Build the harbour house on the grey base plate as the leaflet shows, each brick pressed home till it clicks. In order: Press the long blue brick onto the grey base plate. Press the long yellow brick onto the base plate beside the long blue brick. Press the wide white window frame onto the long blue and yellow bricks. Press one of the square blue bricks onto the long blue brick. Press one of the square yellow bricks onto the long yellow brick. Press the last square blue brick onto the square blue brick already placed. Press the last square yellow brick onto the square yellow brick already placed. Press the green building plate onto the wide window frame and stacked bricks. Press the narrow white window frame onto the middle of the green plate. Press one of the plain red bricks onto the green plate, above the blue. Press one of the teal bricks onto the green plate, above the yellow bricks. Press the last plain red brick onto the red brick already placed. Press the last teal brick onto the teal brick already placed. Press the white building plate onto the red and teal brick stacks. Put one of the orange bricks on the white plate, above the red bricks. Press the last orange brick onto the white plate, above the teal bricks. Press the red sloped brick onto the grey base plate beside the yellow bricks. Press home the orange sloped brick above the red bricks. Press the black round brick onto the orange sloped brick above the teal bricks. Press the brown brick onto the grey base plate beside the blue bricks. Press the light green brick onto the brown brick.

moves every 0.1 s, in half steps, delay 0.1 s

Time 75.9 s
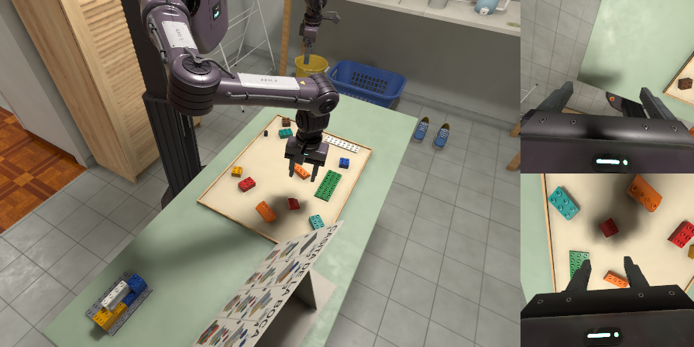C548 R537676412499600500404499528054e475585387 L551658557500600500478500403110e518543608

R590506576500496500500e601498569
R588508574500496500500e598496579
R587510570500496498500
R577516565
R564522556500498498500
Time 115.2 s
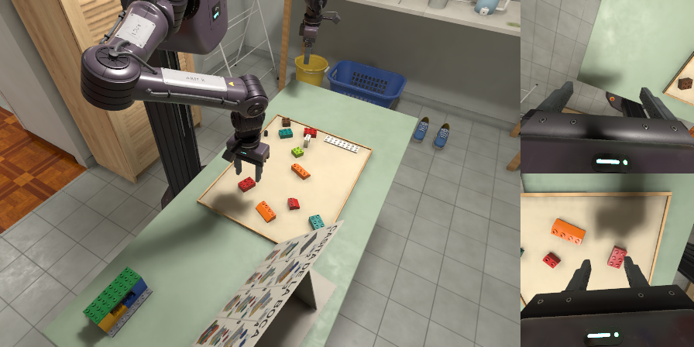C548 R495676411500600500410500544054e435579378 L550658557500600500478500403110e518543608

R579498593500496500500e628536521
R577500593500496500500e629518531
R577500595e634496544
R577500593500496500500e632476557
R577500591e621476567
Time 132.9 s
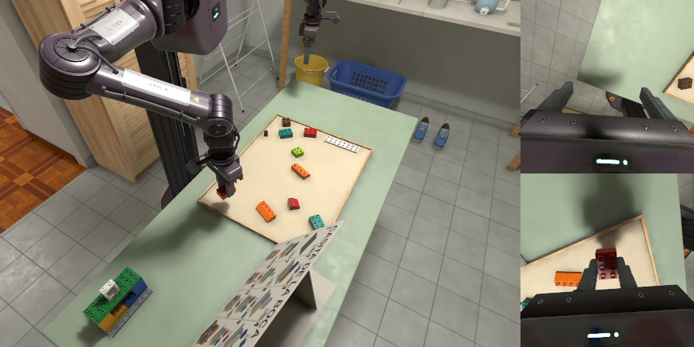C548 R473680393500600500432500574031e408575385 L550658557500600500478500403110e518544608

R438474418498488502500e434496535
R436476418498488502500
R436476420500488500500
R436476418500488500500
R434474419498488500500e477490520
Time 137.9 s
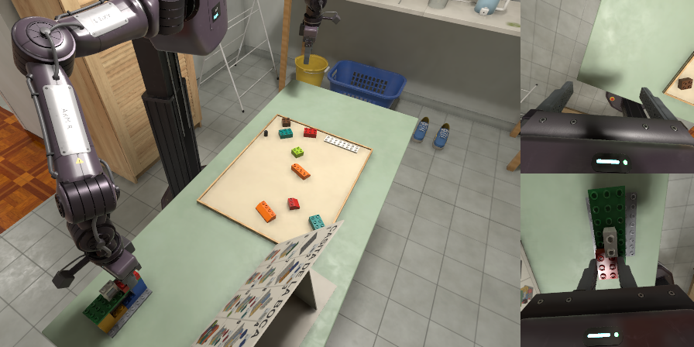C548 R423680329500600499415500553031e401570389 L550658557500600500478500403110e518544608

hold
hold
R498498502500500500523
hold
hold
hold
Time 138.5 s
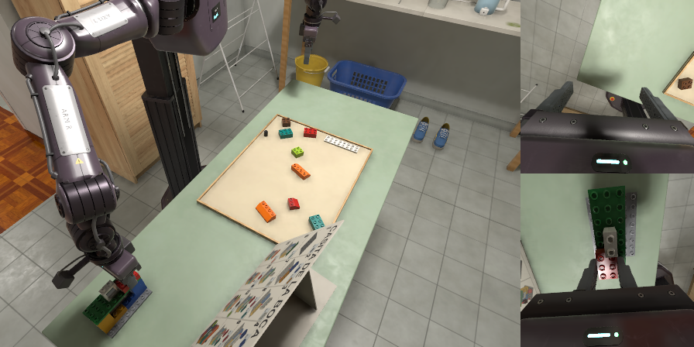C548 R423680329500600499415500553031e401570389 L550658557500600500478500403110e518544608

hold
hold
R500498504
R503484508
R509470513
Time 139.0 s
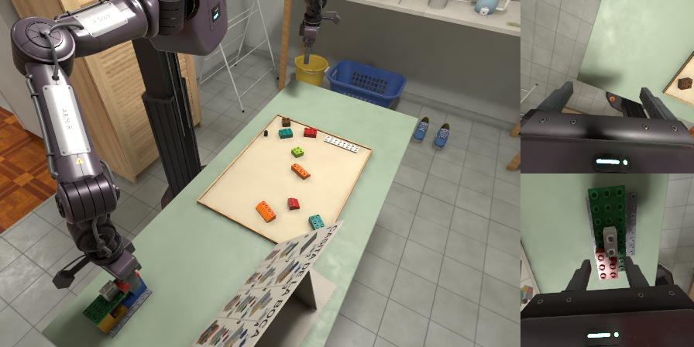C548 R424680330500600500415500553054e401570389 L550658557500600500478500403110e518544608

R525476538502498500500
R545494569502496500500
R559508590500492500500e471500520
R565514600500486500500e477504516
R570516601500480500500e494502504
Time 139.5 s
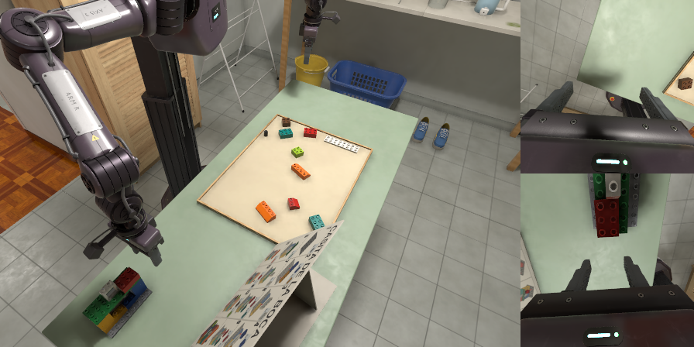C548 R437678349500600500412500548054e394569394 L550658557500600500478500403110e518544608

R571518601500478500500e510502493
R575518599500476500500e521510484
R579518595500474500500e532512476
R583518590502474500500e544514469
R586516586502476498500
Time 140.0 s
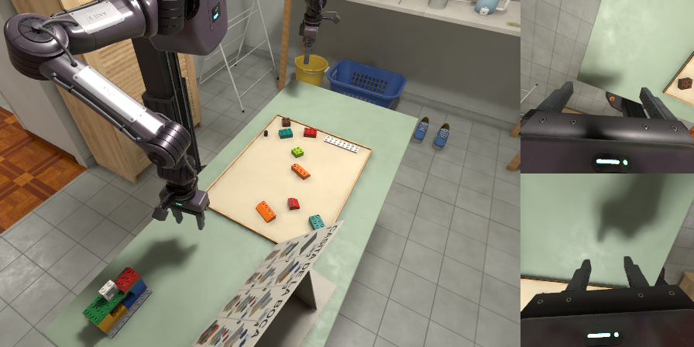C548 R457683373499600500404500528054e398570392 L550658557500600500478500403110e518544608

R592514580500476500500
R598510575500474500500
R605506565500474500500
R608502554500476500500
R613496538502476500500
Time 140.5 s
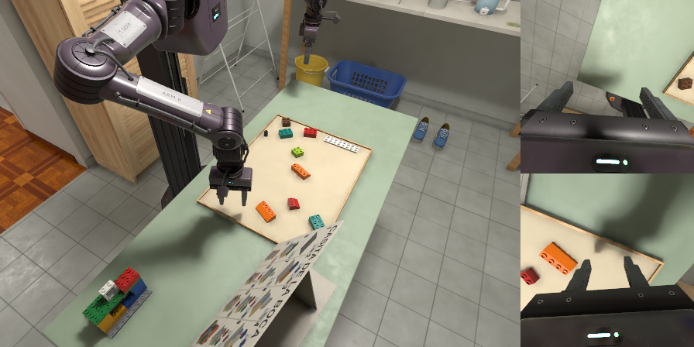C548 R484686392499600500400499504054e421575381 L550658557500600500478500403110e518544608

R620490521500476498500
R620486501500476498500e610508500
R617482485500476500500
R612478466500478500500
R605480452500480500500
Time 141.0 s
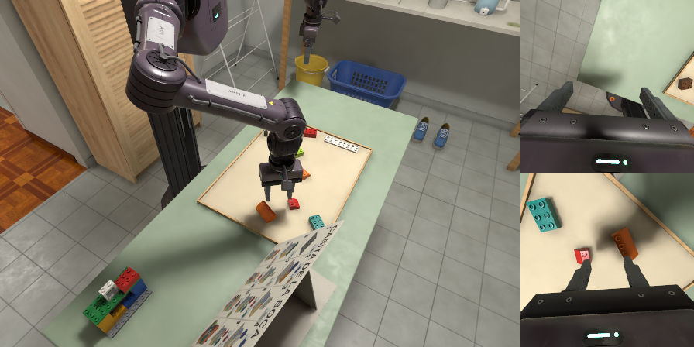C548 R518683393499600500402499481054e451579379 L550658557500600500478500403110e518544608

R590486443500484498500
R576494444500490498500
R559508458
R544524477498498498500
R525528492
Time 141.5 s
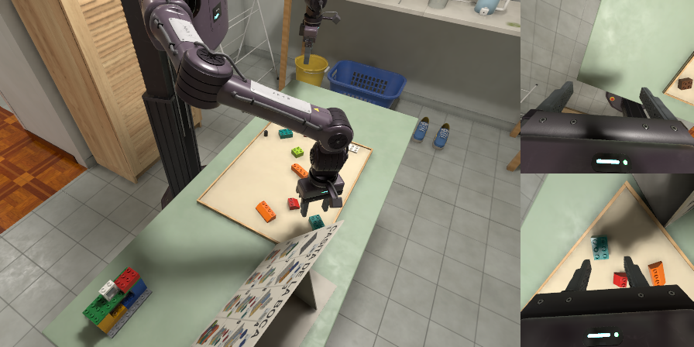C548 R541684379500600500404500470054e474582386 L550658557500600500478500403110e518544608

R510526501
R500516502
R496504500500500500500
R498498500
hold
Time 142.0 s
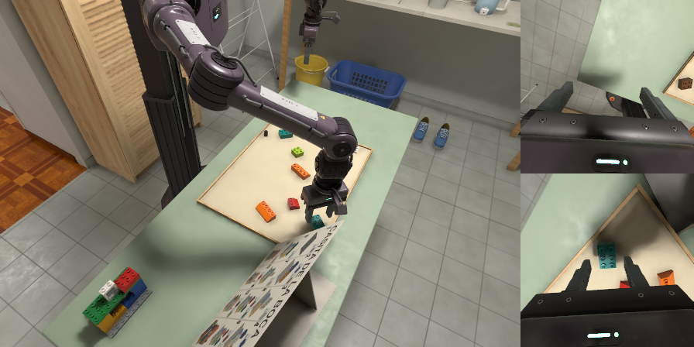C548 R543688379500600500405500470054e477584388 L550658557500600500478500403110e518544608

hold
R498506500e515498507
R498518500e513508509
R498526502e515516511
R496530502
R498522500
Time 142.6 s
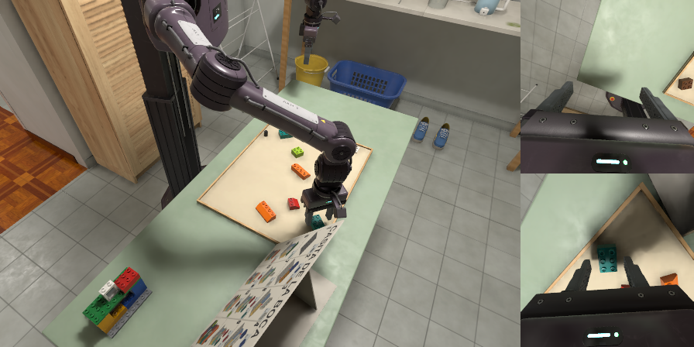C548 R543693379500600500405500470054e479586389 L550658557500600500478500403110e518544608

R498512500
R498504502
hold
hold
hold
hold
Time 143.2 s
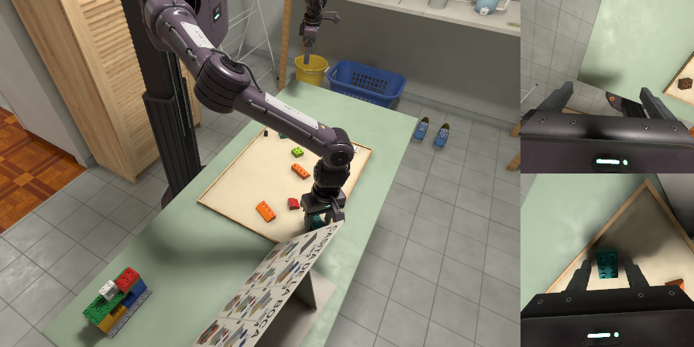C548 R543696379500600500405500470054e480587390 L550658557500600500478500403110e518544608

hold
R496498500
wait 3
R498498502500502500460
R498498502500502500460
R498498500500500500460
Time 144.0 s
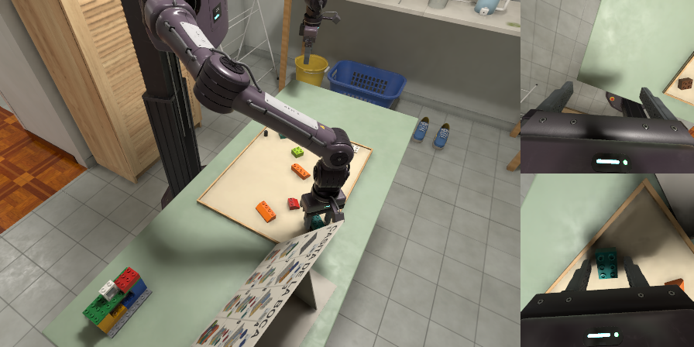C548 R543696379500600500404500471054e479587390 L550658557500600500478500403110e518544608

hold
R498498502500500500460
R498498502500500500490
R498498502500500500490
R496498500500500500490
hold
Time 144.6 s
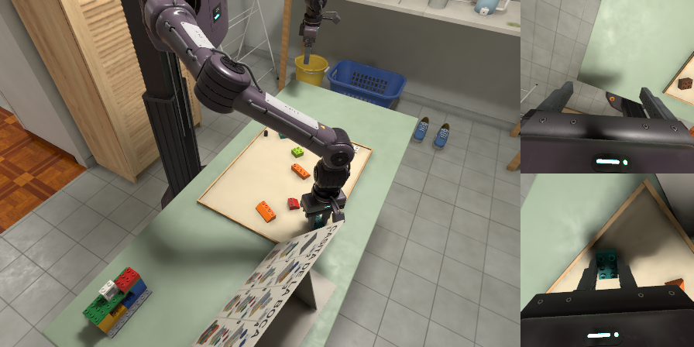C548 R543696379500600500404500471031e480587390 L550658557500600500478500403110e518544608

hold
R498498502
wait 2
R492476501
R480456503
R453446509500502498500
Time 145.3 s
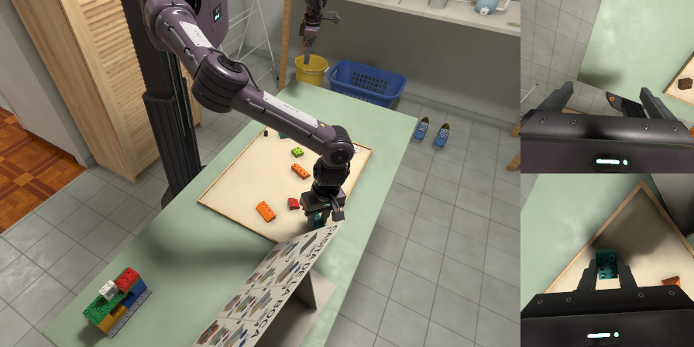C548 R542692379500600500404500471031e479586389 L551658557500600500478500403110e518544608

R423448514500506500500
R398452509500510500500
R384460502500514500500
R379468489500520502500
R384472478502524502500
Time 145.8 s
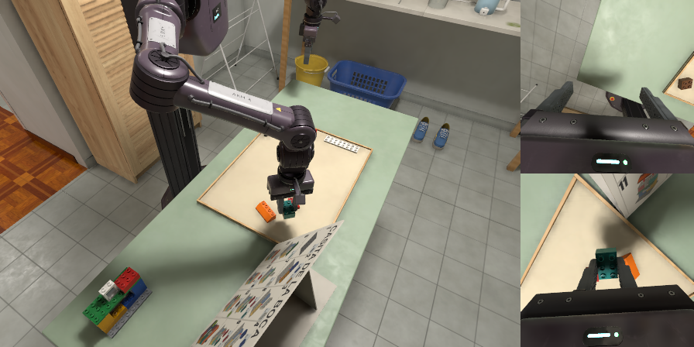C548 R517680380501600499402500480031e453579379 L550658557500600500478500403110e518544608

R385476466502524500500
R385476458500524500500
R386478452500524502500
R390478446500524502500
R395478439500526500500e416498528 Le504498496
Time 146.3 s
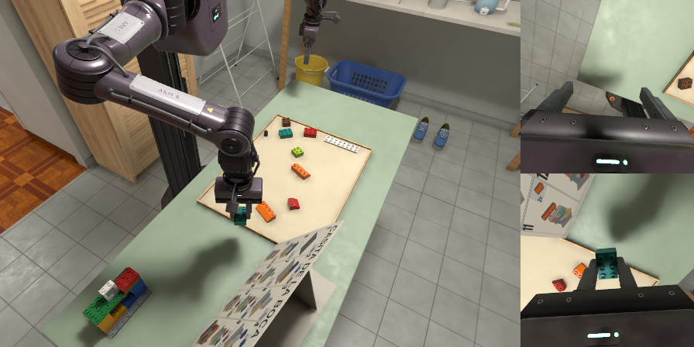C548 R482673367500600500400500506031e416575382 L550658557500600500478500403110e518544608

R397480435500526500500e426502531
R397482433500524500500e440502528
R399482429500524500500e454486525
R402482427500524500500e473468518
R404484425498524502500e489466509
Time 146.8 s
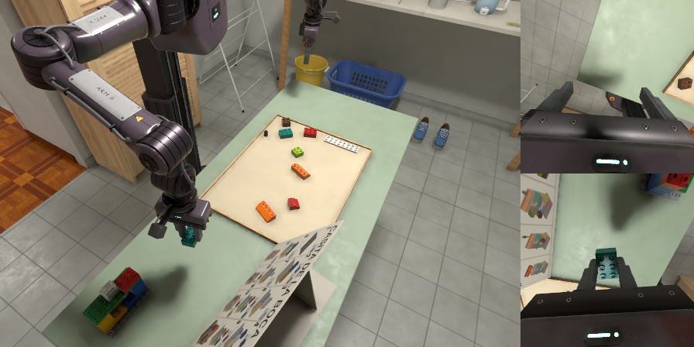C548 R457668350501600501404500528031e401574389 L550658557500600500478500403110e518543608

R406484423498524502500e494484504
R408484420498524500500
R410488420500522500500
R412490422500520500500
R421494428498514500500
